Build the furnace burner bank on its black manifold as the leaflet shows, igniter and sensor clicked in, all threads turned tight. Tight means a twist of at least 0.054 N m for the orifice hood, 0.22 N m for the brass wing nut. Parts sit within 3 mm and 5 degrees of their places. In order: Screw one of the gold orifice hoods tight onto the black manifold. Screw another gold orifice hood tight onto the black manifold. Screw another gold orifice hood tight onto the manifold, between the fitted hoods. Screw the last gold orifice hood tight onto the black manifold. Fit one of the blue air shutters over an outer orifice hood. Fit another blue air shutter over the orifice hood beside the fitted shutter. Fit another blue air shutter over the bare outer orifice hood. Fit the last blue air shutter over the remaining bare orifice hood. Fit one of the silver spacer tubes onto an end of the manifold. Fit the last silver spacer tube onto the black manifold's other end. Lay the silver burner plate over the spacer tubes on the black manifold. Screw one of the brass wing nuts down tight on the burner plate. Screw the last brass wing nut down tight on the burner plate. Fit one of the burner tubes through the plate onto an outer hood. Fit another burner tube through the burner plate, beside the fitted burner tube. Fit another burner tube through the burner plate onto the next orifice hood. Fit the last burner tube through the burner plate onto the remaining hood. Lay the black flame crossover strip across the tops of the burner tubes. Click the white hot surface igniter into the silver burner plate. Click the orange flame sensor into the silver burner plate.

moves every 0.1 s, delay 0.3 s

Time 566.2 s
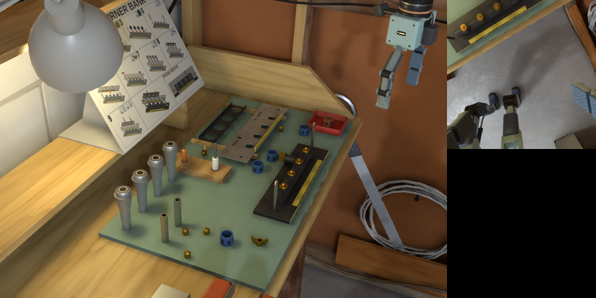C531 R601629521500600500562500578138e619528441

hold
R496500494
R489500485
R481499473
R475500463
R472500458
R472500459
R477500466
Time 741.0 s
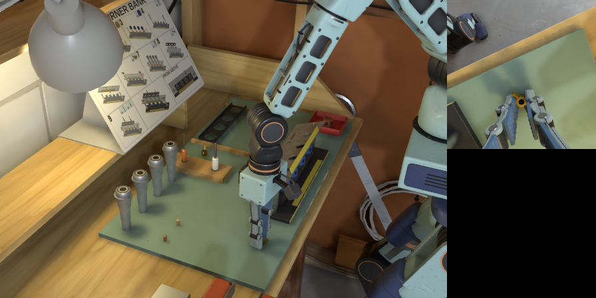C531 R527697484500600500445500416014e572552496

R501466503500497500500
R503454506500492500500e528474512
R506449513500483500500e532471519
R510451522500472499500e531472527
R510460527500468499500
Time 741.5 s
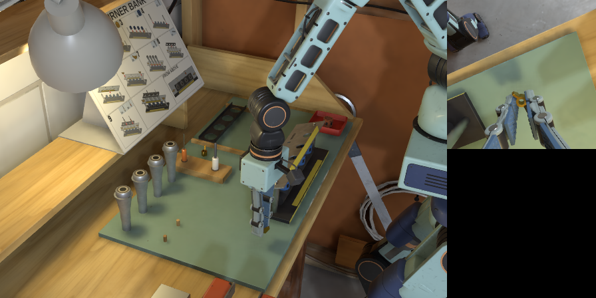C531 R527686485500600500448500414014e577547498

R510474525500470499500
R509485520501475499500
R506490515501481499500
R505491512500485500500e507496516
R505493511500486500500e504497527
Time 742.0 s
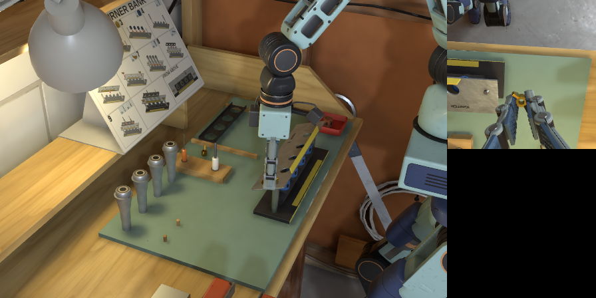C531 R532665496500600499496499400014e592534511

R505496512500486500500e500499534
R504502511500487499500e496502534
R504505511500487499500e494505534
R504505510500487500500e495506535
R504505510499487500500e496507535
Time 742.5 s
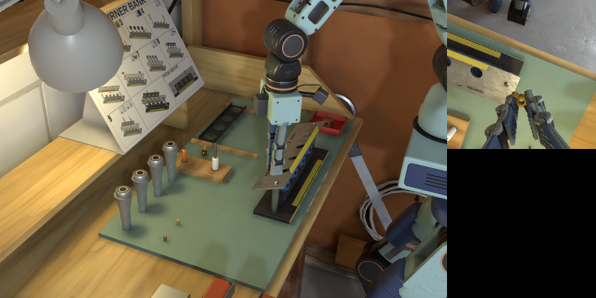C531 R535662503500600500524500403014e595532523

R504505510499487500500e496509535
R503511508500491500500e492512529
R502517504500495500500e487513520
R501514501e489509510
R500506500500499500500e496504504
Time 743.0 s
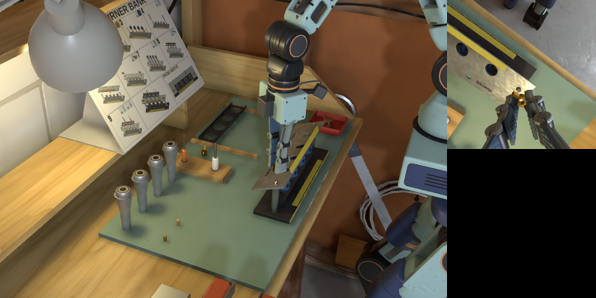C531 R537665509500600500547500412014e592535542

hold
R500500500
hold
hold
hold
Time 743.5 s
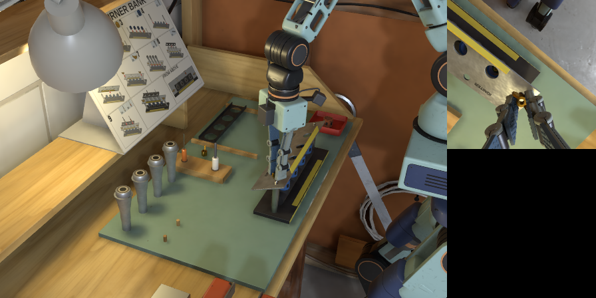C531 R537670510501600500550500413014e588539547

hold
R500503500
R500507500e494505505
R500508500e493507508
R500507500e494506507
R500506500e495504504
R500506500
hold
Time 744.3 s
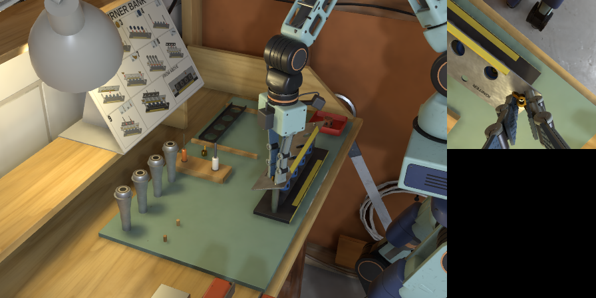C531 R537673510501600500550500413014e586541549

hold
R500502500500524500500
R500502500500548500500
R500502500500556500500
R500502500501558500500
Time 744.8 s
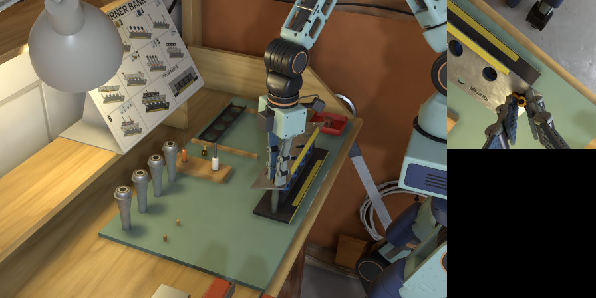C531 R537674510501600500546499411014e585542550

R500502500501558500500
R500502500500558500500
R500502500500558500500
R500502500500558500500
R500502500500557500500
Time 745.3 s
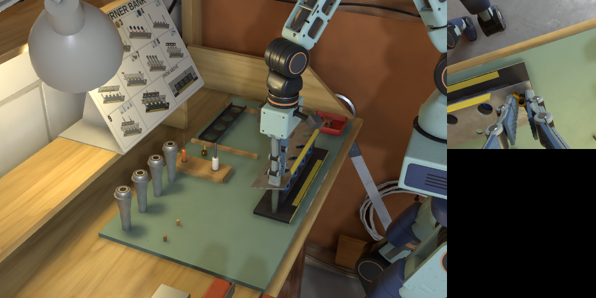C531 R537674510500600500446500416014e587538540

R500502500500558499500
R500502500500557499500
R500502500500557500500
R500502500500558500500
R500502500500558500500
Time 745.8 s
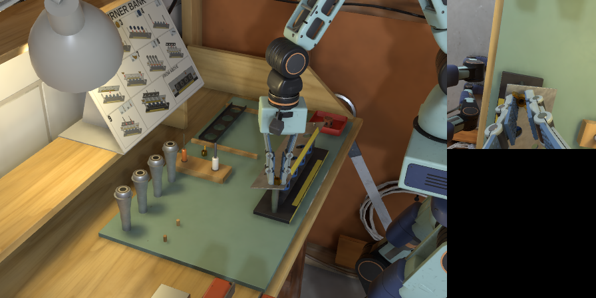C531 R537674510500600499400500508014e588535531

R500502500500557500500
R500502500500558499500
R500502500500558499500
R500502500500558500500
R500502500500559500500
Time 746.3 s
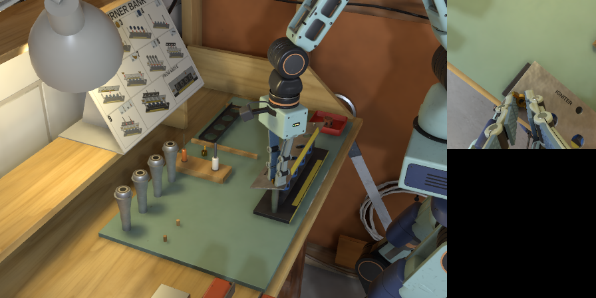C531 R537674510499600500458500591014e590534523

R500502500500558500500
R500502500500558500500
R500502500500558500500
R500501500500558500500
R500501500500557500500
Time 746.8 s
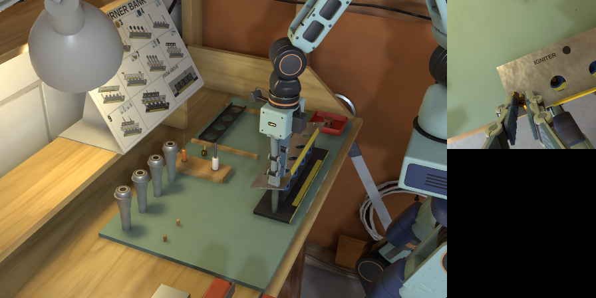C531 R537674510500600500560500580014e591534515

R500501500500557500500
R500501500500557500500
R500501500500557500500
R500501500500558500500
R500501500500558500500
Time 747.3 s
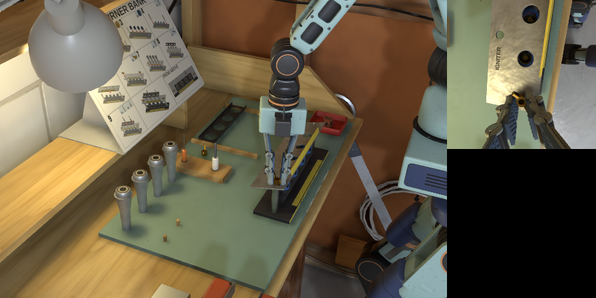C531 R537674510500600500599500485014e592535507

R500501500500558500500e501506478
R500501500500558500500
R500501500500555500500e501509475
R500501500500545500500e501512469
R500501500500535500500e502516465
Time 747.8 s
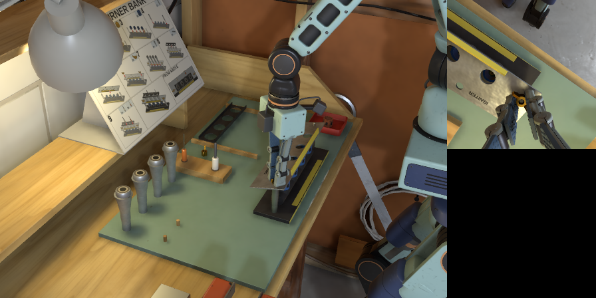C531 R537674510500600500534500406014e593537498

R500501500501529500500e502519462
R500501500501526500500e502519466
R500501500500517500500
hold
hold
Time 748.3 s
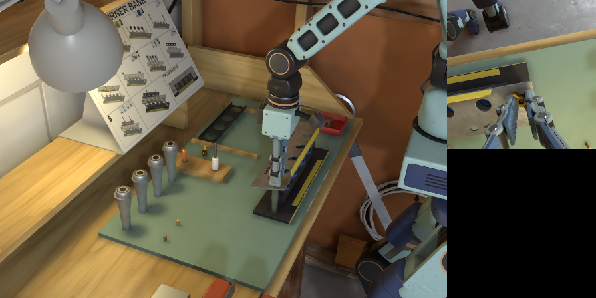C531 R537674510499600500462500408014e595543482

R500501500500500500534
hold
hold
hold
hold
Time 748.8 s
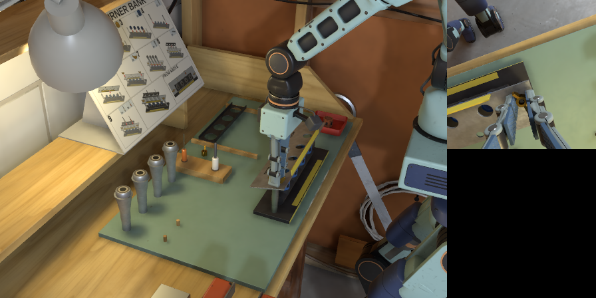C531 R537674510499600500453499412019e595546477

hold
R500499500
R500497500
R500494500500495500500e504501495
R500495500500475500500e503497503
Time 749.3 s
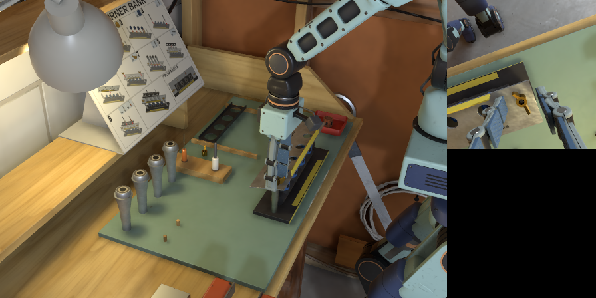C531 R537674510499600500453499412048e595546477

R500498499501453500500e500490516
R499499501500443500500
R500498500500440500500
R500499500500441500500
R500499500500441500500
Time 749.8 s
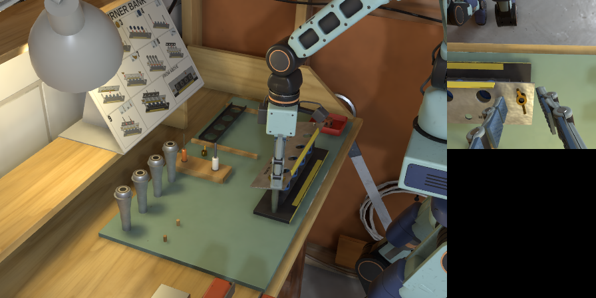C531 R537672510500600500499500400048e596544480

R499499500500441500500
R500499500500441500500
R500500500500441500500
R501500500500442500500
R500500500500441500500
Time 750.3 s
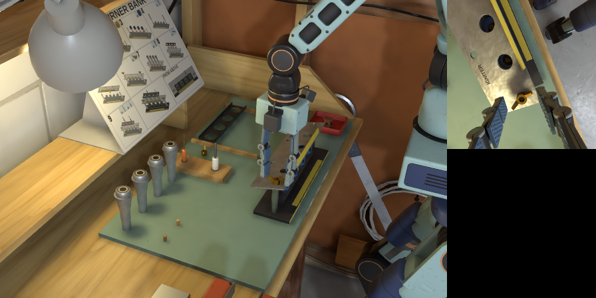C531 R537672510500600500590500456048e595537493

R500500500500440500500
R500500500500441500500e499498514
R500500500500441499500
R500500500500441499500
R500500500499441500500
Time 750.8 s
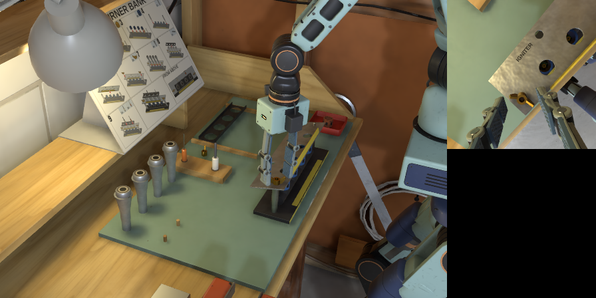C531 R537672510499600501579500561048e594535503

R500500500499441500500
R500500500500441500500
R500500500500441500500
R500500500500440500500
R500500500500441500500
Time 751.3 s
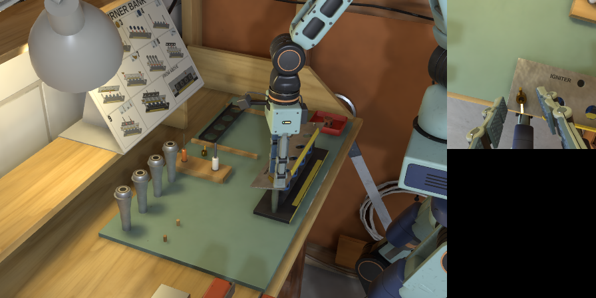C531 R537672510500600500480500598048e593534511

R500500500500441500500e499500510
R500500500500442500500
R500500500500441500500
R500500500500441500500
R500500500500440500500
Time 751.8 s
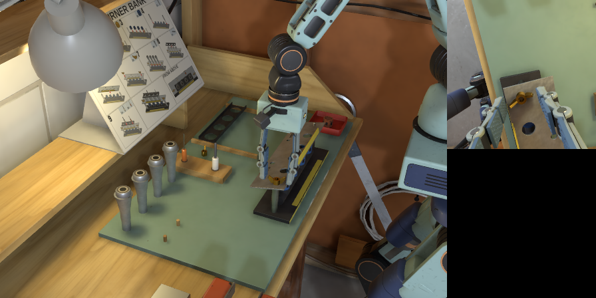C531 R537672510500600500403500524048e592533518

R500500500500440500500
R500501500500445500500
R500504500500465500500
R501506500500489500460
R501504500500499500460
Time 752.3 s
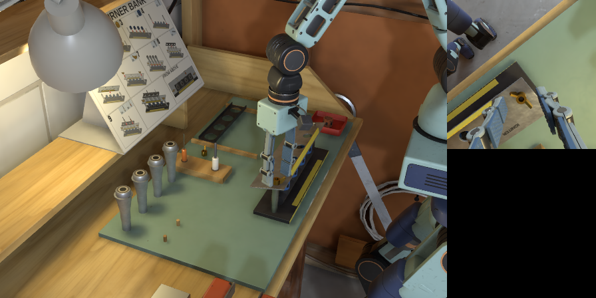C531 R537672510500600500436500423048e591534526

R500501500500501500460
R499500500500501500463
hold
hold
R500500500500504500500
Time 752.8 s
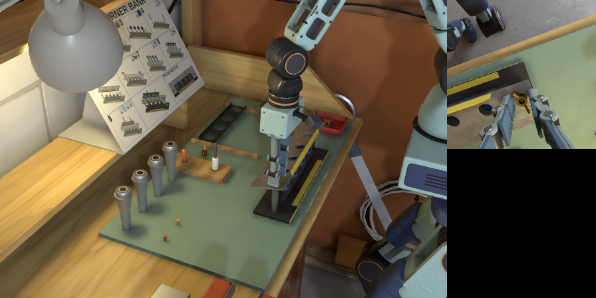C531 R537674510500600500452500412017e589535528

R500500500500525500500
R500500500500547500500
R500500500500557500500e502498483
R500500500500559500500
R500500500500559500500
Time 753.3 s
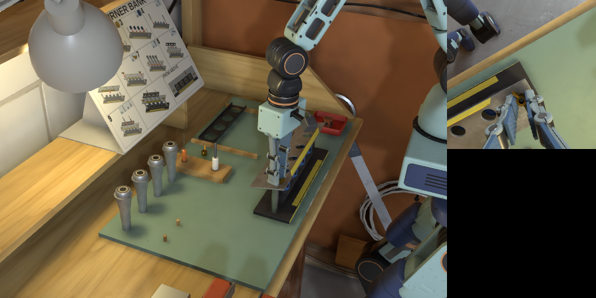C531 R537674510500600500431500427014e589535527

R500500500500559500500
R500500500500560500500
R500500500500559500500
R500500500500559500500
R500500500500559500500e502501483
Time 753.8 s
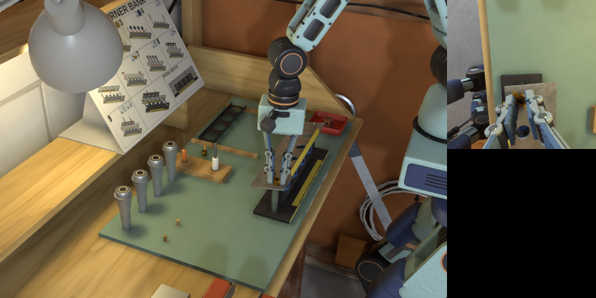C531 R537674510500600500405500530014e590534519

R500500500500559500500
R500500500500559500500
R500500500500560500500
R500500500500560500500
R500500500500560500500
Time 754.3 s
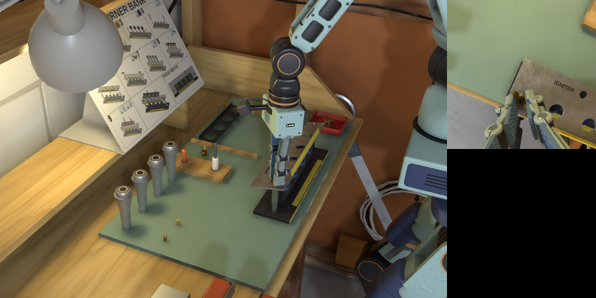C531 R537674510500600500485500599014e592534511

R500500500500559500500
R500500500500559500500e502504480
R500500500500559500500
R500500500500558500500
R500500500500559500500
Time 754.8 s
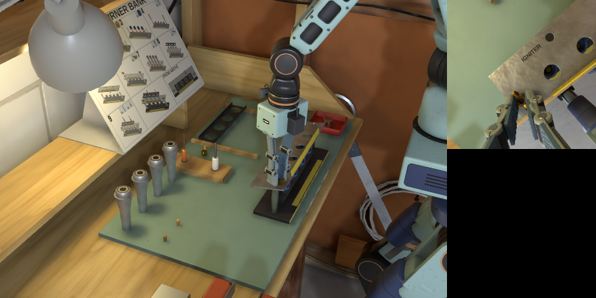C531 R537674510500600500583500556014e593535503

R500499500501559500500
R500499500501559500500
R500499500500560500500
R500499500500559500500e501511475
R500499500500559500500
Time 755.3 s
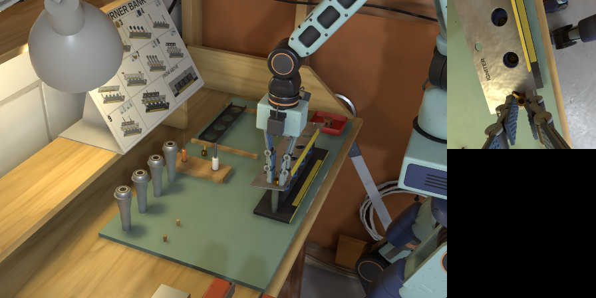C531 R537674510500600500587501450014e594538492

R500499500501559500500
R500499500501560500500
R500499500500555499500e501523466
R500499500500535500500
R500499500501512500500
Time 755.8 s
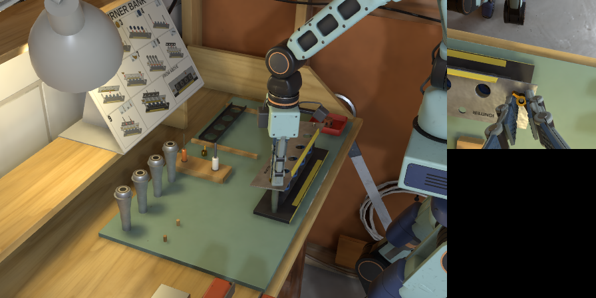C531 R537674510500600500494500400014e595544480

hold
hold
hold
hold
hold
R500498500
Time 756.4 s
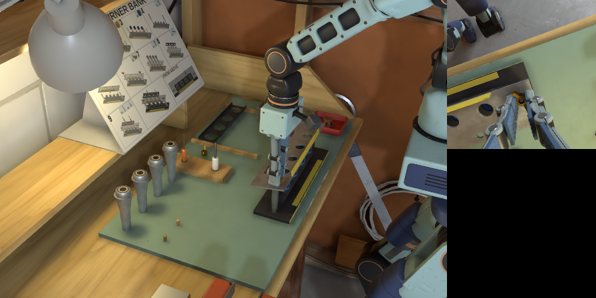C531 R537674510500600500453500412014e596550471

hold
hold
R500498500500500500534
Re501502497
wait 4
R500499500
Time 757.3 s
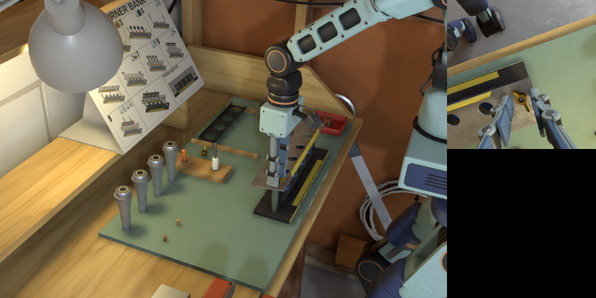C531 R537673510500600500453500412034e596551470

R500495500e503502496
R500494500500486500500e504502495
R500498500500463500500e501495506
R500501501500447500500
R500501501500441500500e499479529
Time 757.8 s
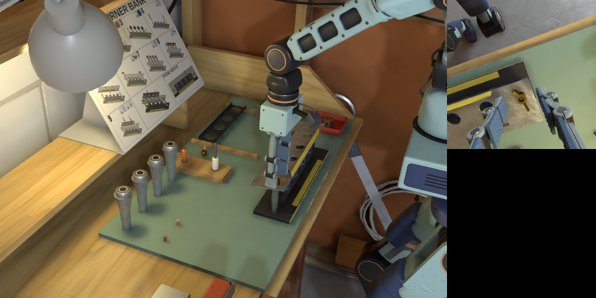C531 R537672510500600500455500411048e597551469

R500500500500440500500
R500500500500441500500
R500500500500441500500
R500500500500441500500
R500500500500441500500
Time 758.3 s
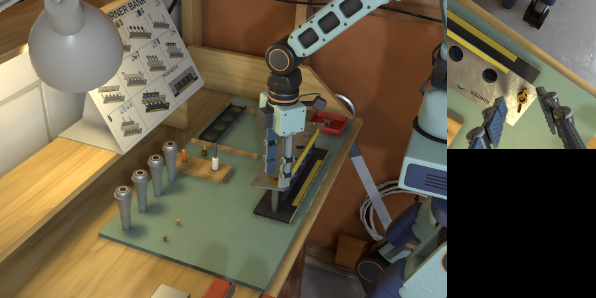C531 R537672510500600500553500415048e596544479

R500500500500441500500
R500500500499441500500
R500499500499441500500e499494518
R500499500500440500500
R500500499500441500500
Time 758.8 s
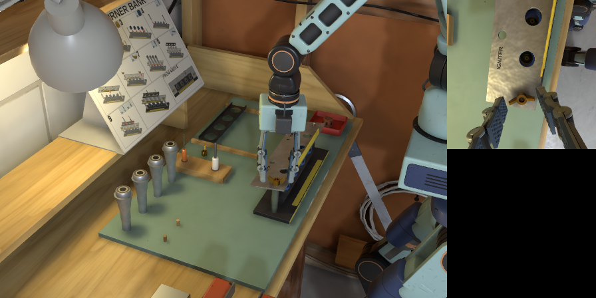C531 R537672510499600501600500510048e595538493

R500500500500441500500
R500500500500441500500
R500500500500441500500
R500500500500441500500
R500500500500440500500
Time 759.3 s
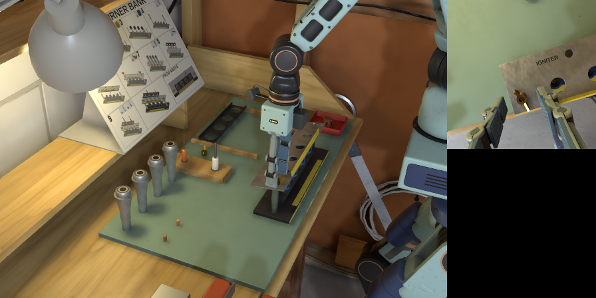C531 R537672510499600500534500594048e594535503

R500500500500441500500
R500500500500441500500e498499511
R500500500500441500500
R500500500500441500500
R500500501500441500500
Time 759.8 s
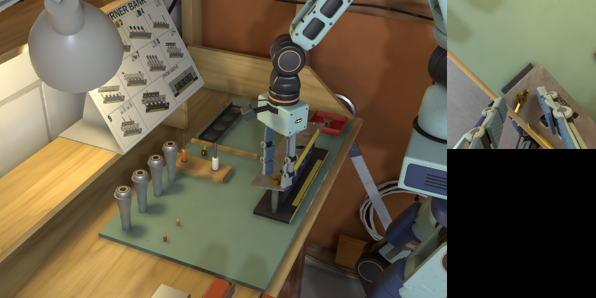C531 R537672510500600500430500571048e593534512

R500500500500442500500
R500500499500442500500
R500500500500440500500
R500500500500441500500e499501511
R500502500500454500500
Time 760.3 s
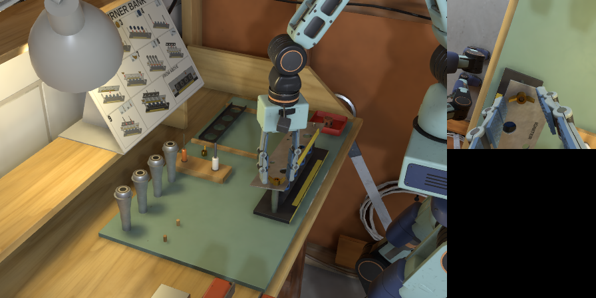C531 R537672510500600500405500468048e592533519

R500505500500478500500
R500506500500494500460
R500503500500500500460
R500500500500501500460
R500499500500501500464
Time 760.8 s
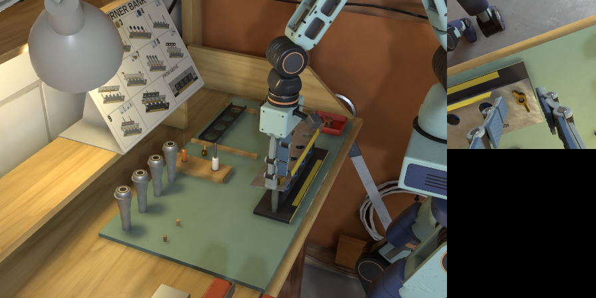C531 R537674510500600500453500412048e590534524

R500500500500500500500
hold
hold
hold
R500500500500514500500
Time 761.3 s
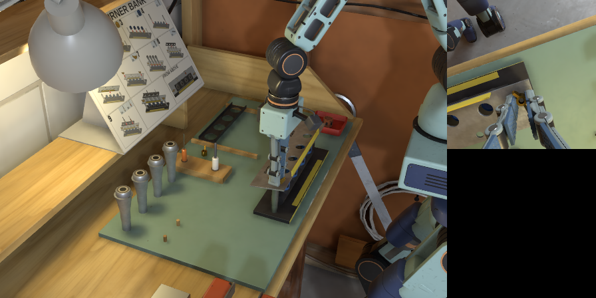C531 R537674510500600500453500412014e589535524

R500500500500537500500
R500500500500553500500
R500500500500559500500
R500500500500560500500
R500500500500560500500e502500483
R500500500500559500500
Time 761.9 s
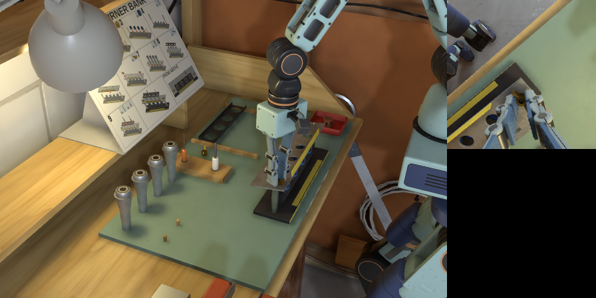C531 R537674510500600500418500443014e590534521

R500500500500559500500
R500500500500559500500
R500500500500559500500
R499500500500560500500
R499500500500560500500e502503481
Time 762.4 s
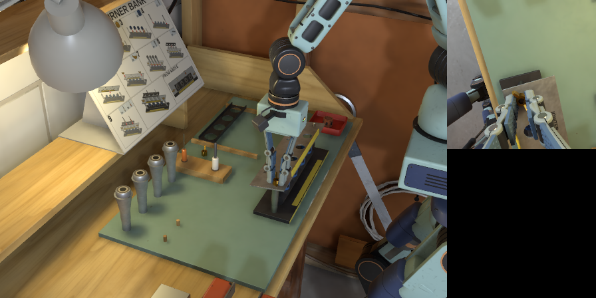C531 R537674510500600500413500550014e591534513

R499500500500560500500
R499500500500559500500
R499500500500559500500
R499500500500559500500
R499500500500559500500
